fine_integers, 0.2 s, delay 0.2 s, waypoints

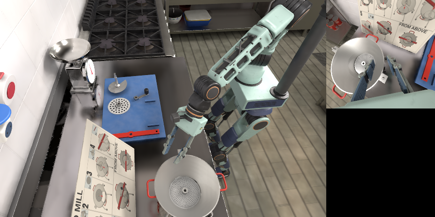R 502 428 186, 41 34 -84, 65 -76 1, 45. Base. Camera 582 785 881, -8 -64 -77, -99 11 1
50158,42781,18577,-26713,-9970,-7795,4510,0,0,0

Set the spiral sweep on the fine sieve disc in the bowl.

55477,28675,18977,-26608,-9402,-8534,4510,-35,31,0
